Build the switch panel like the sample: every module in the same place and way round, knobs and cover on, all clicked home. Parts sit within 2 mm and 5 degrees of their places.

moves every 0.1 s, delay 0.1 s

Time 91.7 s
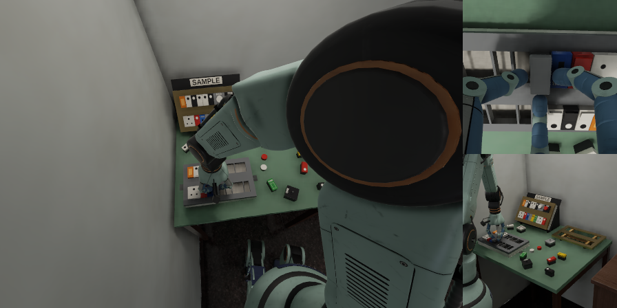C560 R486652308500600498407500536035t500474646i523513646m480512646e525521273

hold
hold
R500491500t500507500i496497500m504498500
R500484499501498500500t500509501i495497500
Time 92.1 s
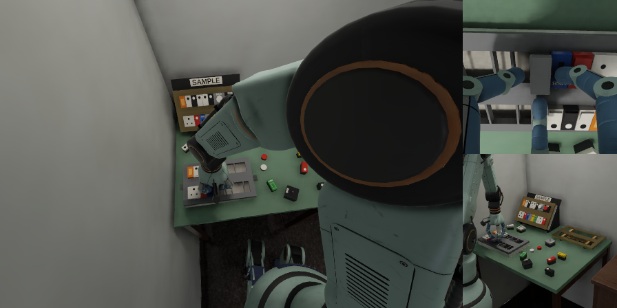C560 R486652308500600498407501536038t500473646i524514647m477513646e525521273

R502487497501486500500t500504500m504498500
R505494494501473500500t500504500i495497500m504498500
R506499493501468500500i496498500m504498500
R506502493501469500500t500504499i496498498m504498498
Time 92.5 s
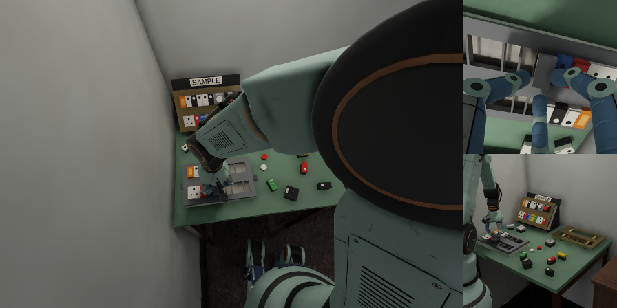C560 R487647306500600500400500504023t500481646i517510647m483510646e529518269

R503505496500480500500t500501500i498499500m502499500
R501507499t500504498i493496497m505497497
R500509500t500499501i501500501m498501501
R500511500t500499501i501501501m499500501
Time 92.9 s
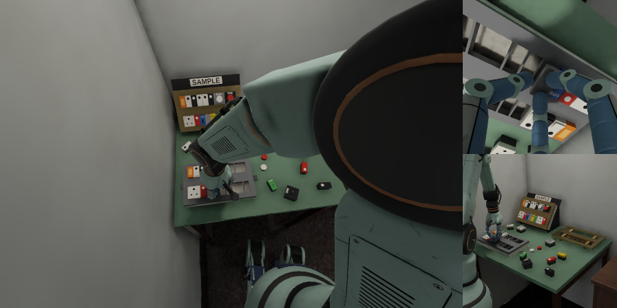C560 R488650305500600500401500487014t500484645i512507645m487508644e528518270

R500512500i504502502
R500513500i504502502m498501502
R501514500m497502503
R501515500i505504503m496503503
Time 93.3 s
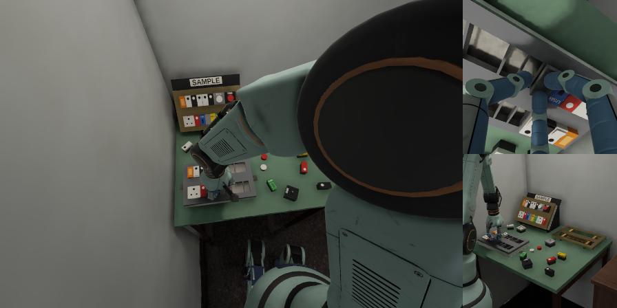C560 R488653305499600500401499487016t500482647i513507644m487507644e526520272

R501513499i505504504m495503504
R501513499i506505505m494504505
Rm493505505
Ri507506506m492505506
R501511499t500493500i514510506m485509506
R501504499t500489500i520514506m478513506
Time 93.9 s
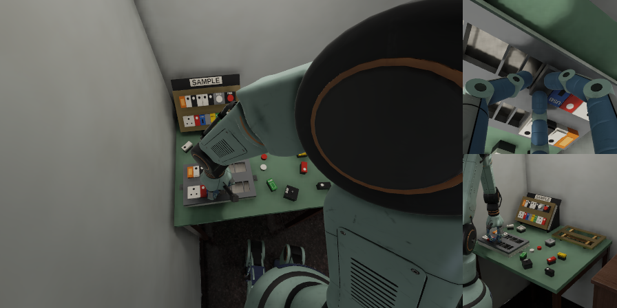C560 R488653306499600500401499487015t500482647i513507644m488507644e526520272

R501496500t500490500i523515505m476515505
R503490502500502499500i524514504m476514504
R509488505500504500500i512507500m484509501
R523488511500508500500i496497498m503498498
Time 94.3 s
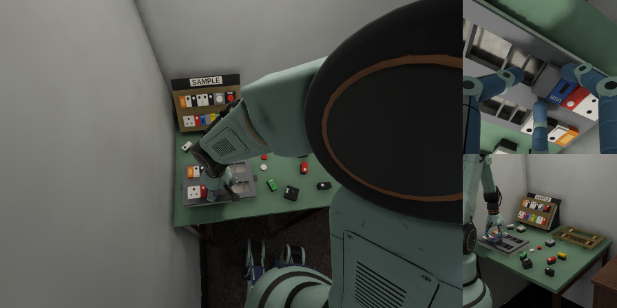C560 R490650306500600500401500488057t500471647i535521649m465521649e529518270

R538491518500513500500i490493498m510494498
R549495524500518500500m511493498
R556499527500520499500
R559500528500521499500
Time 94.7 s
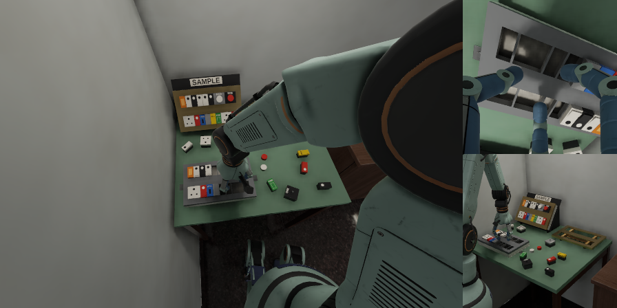C560 R504647313499600500400499506047t500471647i528516647m471517647e536516269

R559500528500521499500
R559500528500521499500
R560501529500521499500
R560501530501521499500
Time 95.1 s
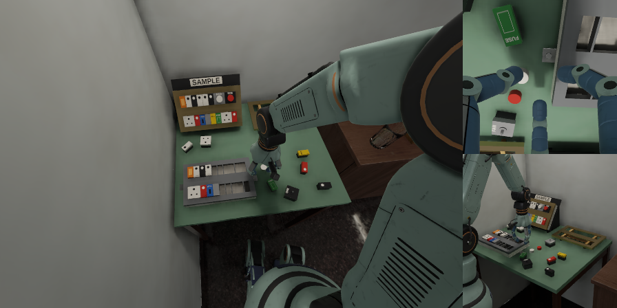C560 R532647326499600499408499540044t500471647i526515647m474515647e548518274

R560500530501521499500
R559500529500521499500
R557502527500521499500
R549508524500518499500
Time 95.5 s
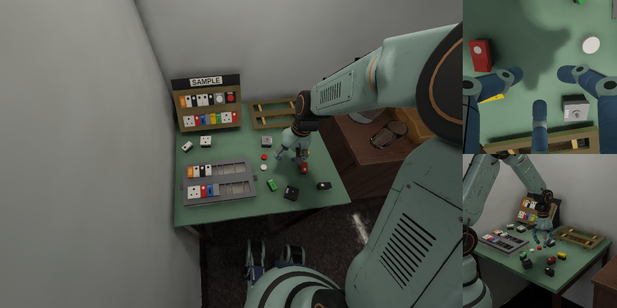C560 R558647339499600500425500566044t500471647i526515647m474515647e557522280

R536513518500513499500
R521514511501508499500
R509511505
R503506501
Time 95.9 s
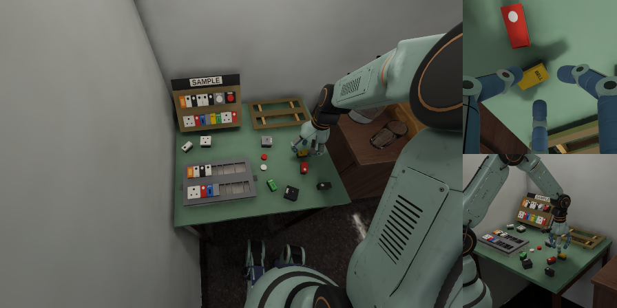C560 R571651345499600499437500578044t500471647i526515647m474515647e561526285

R500502500
hold
hold
R500506499500501500500t500506500i495497500m505497500
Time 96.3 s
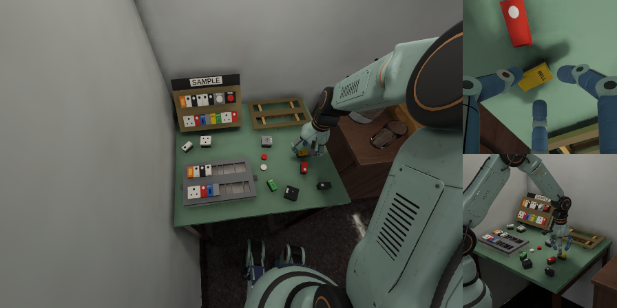C560 R572653345500600500438500578044t500471647i526515647m474515647e561527286

R500511499
R499513499t500506500i495497500m505497500
R499511500t500506500i495497500m505497500
R500507500t500506500i495497500m505497500
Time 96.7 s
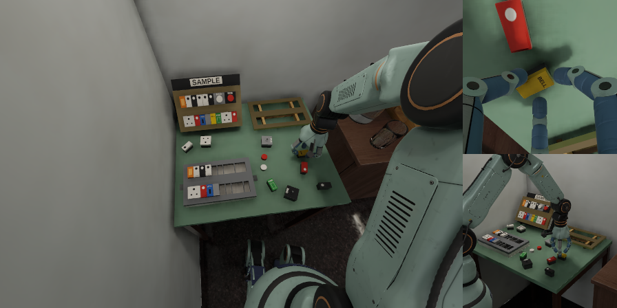C560 R572657345500600500438500579032t500477647i521512647m479512647e562530289

Rt500506500i495497500m505497500
Rt500501500i494497500m501500500
Rt500502499i498499499m502499499
Rt500507497i492495496m509494496
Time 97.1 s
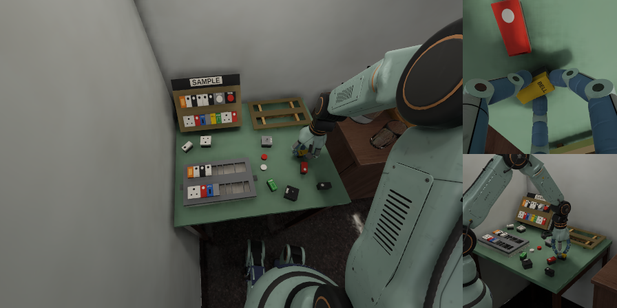C560 R572658345500600500438500579024t500481647i517510648m481511647e562530289

Rt500513494i487492492m516490492
R500498500t500512495m514491493
R500491500t500511495
R499481500i489494494
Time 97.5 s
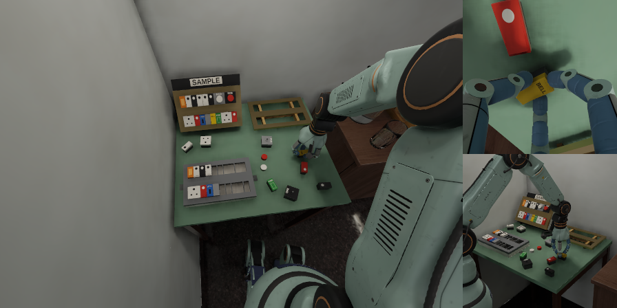C560 R572657345500600500438500579021t500482647i515509646m483510647e562530289

R495471498500503500500
R487466494499507500500m513491493
R474471488499515499500
R462481482500522499500t500511495i488493494m514490492
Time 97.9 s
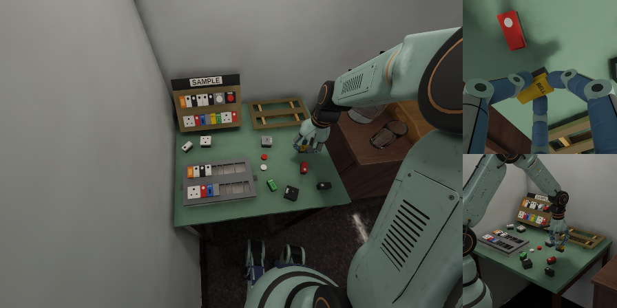C560 R568645343500600500445500583021t500482647i515509646m483510647e560524282

R451490478500527499500t500513494i487492493m516489491
R446496476500530500500t500514493i485491492m517488490
R445500475499531500500t500515493i484491491m518488489
R444500474499532500500
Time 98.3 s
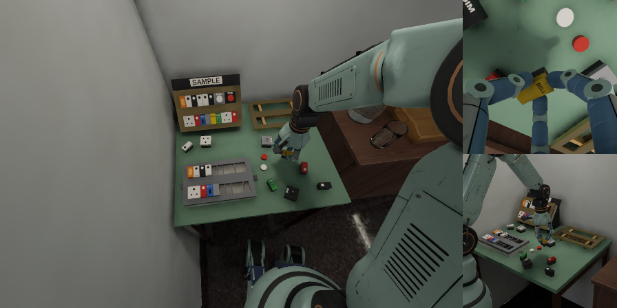C560 R544641332502600500488500599020t500483646i515509646m483510647e550517272

R444500474499532500500
R444500474499532500500
R443501474499532500500
R444501475499532500500
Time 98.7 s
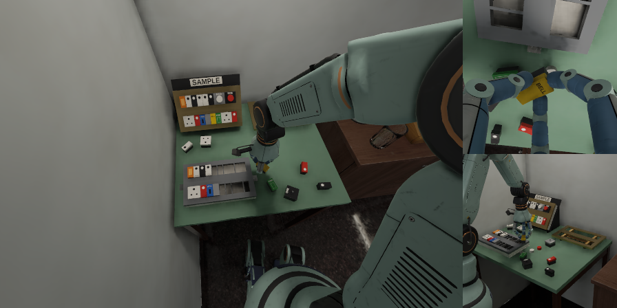C560 R522641322502600499530501595020t500483646i515509646m483510646e545515269

R444501475499532500500
R446502476499531501500m517487490
R455505479500526501500
R465509484500520501500
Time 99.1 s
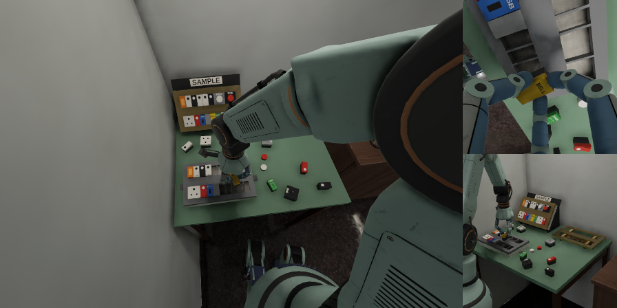C560 R497642311501600497572501569020t500483646i515509646m483510647e534516268

R479511491499512501500
R490509496499505501500
R498505499
R500502500
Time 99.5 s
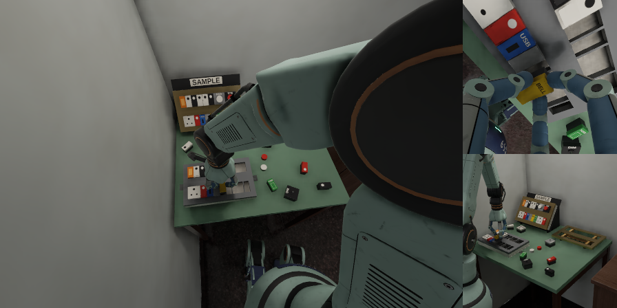C560 R491646308500600496579502561020t500483646i515509646m483510647e531518270

hold
hold
R500500500500501500500i485491492m517486489
R500502501498501500500
R499504501497500500500
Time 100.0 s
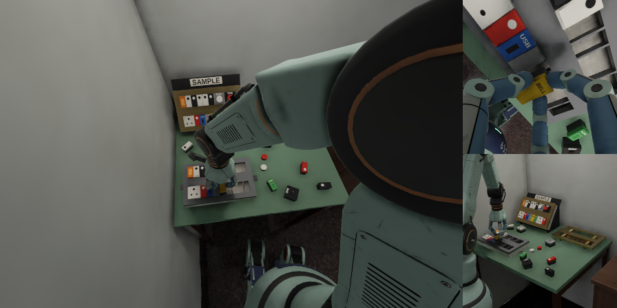C560 R491646308500600496580502560020t500483646i515509646m483510647e530518270

R499506502496500500500
R499506502496500500500
R499505502496500500500
R499505501497499499500
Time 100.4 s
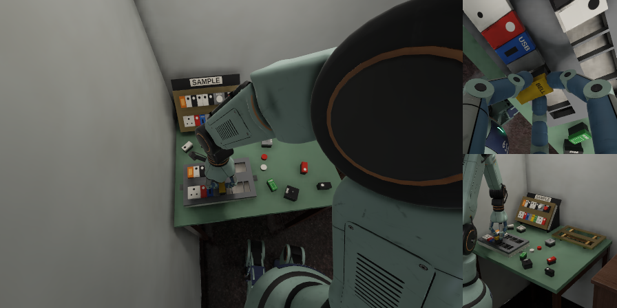C560 R491648309500600490580506560020t500482647i514509646m483509647e529521274

R500506500
R500505500500500500500
R500503501
R501502500504500501500
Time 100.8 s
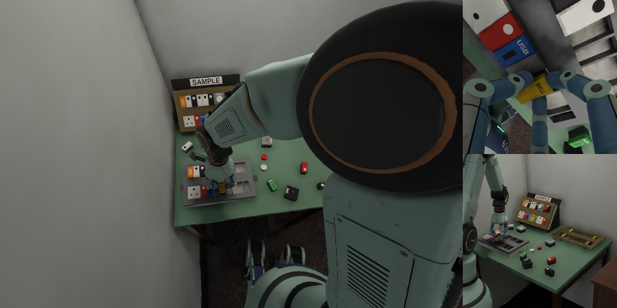C560 R491651309501599488579506561020t500482647i514509646m483509646e528522275

R501503497509500501500
R500503496511500501500t499515493i486492493
R500502497507500501500
R500501499
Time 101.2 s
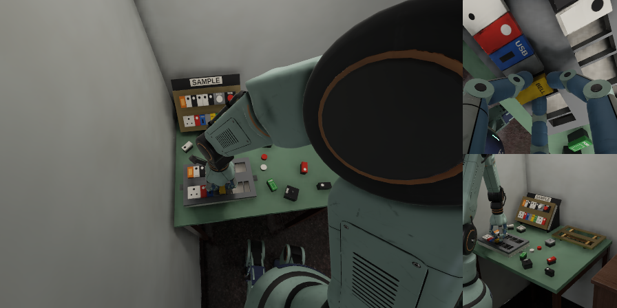C560 R491652308499600500579500561020t500482647i514509646m483509646e528519272

hold
hold
Rt499511495i490494495m512490493
Rt500503499i497498499m504497499
